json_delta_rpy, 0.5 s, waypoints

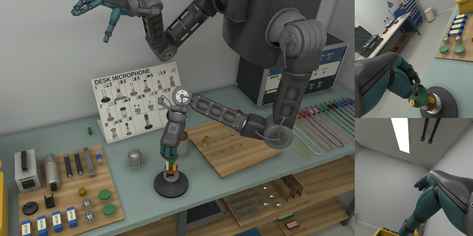R 582 -62 629, 76 30 -57, 61 -7 79, 96, tips 15 -12 123, 21 106 124, 4 106 125, -13 107 122. L 412 122 183, 1 -1 -100, -66 -75 0, 2, tips 14 -37 124, 24 -55 125, 6 -53 124, -10 -43 55. Base. Camera 734 885 1009, -33 -71 -62, -91 41 2

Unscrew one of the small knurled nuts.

{"right": {"position": {"x": 0.2, "y": 0.0, "z": 0.2}, "thumb": {"thumb_x": 0.0, "thumb_y": 0.1, "thumb_z": 0.0}}, "left": {"position": {"x": 0.3, "y": -0.7, "z": 0.9}, "rotation": {"roll": 0.4, "pitch": 0.3, "yaw": 13.0}, "grip": 0.00, "thumb": {"thumb_x": 5.1, "thumb_y": -12.5, "thumb_z": -4.2}, "index": {"index_x": -1.9, "index_y": 6.7, "index_z": -2.9}, "middle": {"middle_x": -0.1, "middle_y": 1.1, "middle_z": -1.0}, "ring": {"ring_x": 0.0, "ring_y": 0.0, "ring_z": -0.1}}, "base": {"forward": -0.1, "left": 0.0, "turn_left": 0.0}}
